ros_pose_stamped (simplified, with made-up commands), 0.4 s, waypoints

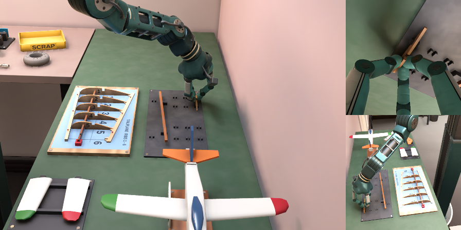R 409 402 21, 1 27 -96, -99 -15 -5, 0, tips 0 -11 152, 6 3 151, -6 3 151. Base. Camera 506 -755 598, -12 87 -49, 99 16 4
pose: {position: {x: 0.4092, y: 0.4023, z: 0.0210}, orientation: {x: -0.755, y: 0.642, z: 0.083, w: 0.105}}
gripper: {position: 0.0000}
thumb: {thumb_x: 0.0000, thumb_y: -0.0109, thumb_z: 0.1519}
index: {index_x: 0.0057, index_y: 0.0033, index_z: 0.1513}
middle: {middle_x: -0.0058, middle_y: 0.0033, middle_z: 0.1507}
base: {forward: 0.0000, left: 0.0000, turn_left: 0.000}

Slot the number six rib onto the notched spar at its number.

pose: {position: {x: 0.4095, y: 0.4024, z: 0.0233}, orientation: {x: -0.755, y: 0.642, z: 0.083, w: 0.106}}
gripper: {position: 0.0244}
thumb: {thumb_x: 0.0000, thumb_y: 0.0133, thumb_z: 0.1365}
index: {index_x: -0.0206, index_y: -0.0123, index_z: 0.1291}
middle: {middle_x: 0.0211, middle_y: -0.0116, middle_z: 0.1288}
